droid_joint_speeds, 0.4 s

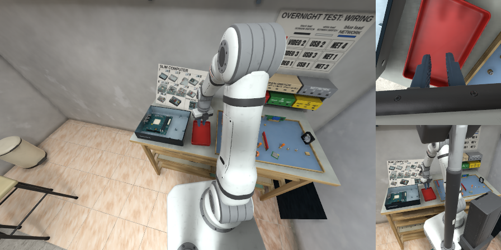R joints 1 21 121 1 38 -14, 496 -4 945, 0 1 -100, 22 -97 -1, 22. Torso joints 505. Base. Camera 0 141 1536, 64 -8 -76, -12 -99 0

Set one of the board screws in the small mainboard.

[0.52, -0.05, 0.21, -0.03, -0.17, -0.87, 0.80, 0.000, 0.000, 0.000, 0.000]
